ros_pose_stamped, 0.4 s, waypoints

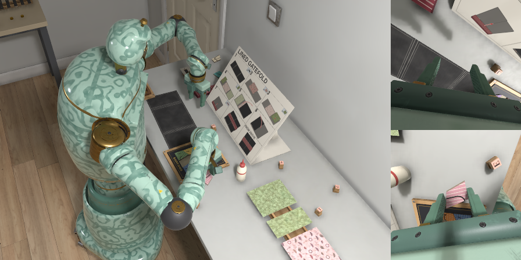R 411 -159 71, 7 2 -100, -70 -71 -7, 43. L 352 244 83, -1 -1 -100, 73 -68 0, 60. Base. Camera 407 -1063 1270, -3 69 -73, 100 5 1
right_pose: {position: {x: 0.4114, y: -0.1586, z: 0.0714}, orientation: {x: -0.925, y: 0.379, z: -0.029, w: 0.024}}
right_gripper: {position: 0.0432}
left_pose: {position: {x: 0.3517, y: 0.2436, z: 0.0835}, orientation: {x: 0.916, y: 0.400, z: -0.005, w: 0.001}}
left_gripper: {position: 0.0599}
base: {forward: 0.0000, left: 0.0000, turn_left: 0.000}

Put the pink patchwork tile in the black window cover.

right_pose: {position: {x: 0.3515, y: -0.0807, z: 0.0690}, orientation: {x: -0.884, y: 0.468, z: -0.002, w: 0.011}}
right_gripper: {position: 0.0384}
left_pose: {position: {x: 0.3518, y: 0.2435, z: 0.0834}, orientation: {x: 0.916, y: 0.400, z: -0.005, w: 0.001}}
base: {forward: 0.0000, left: 0.0003, turn_left: 0.000}
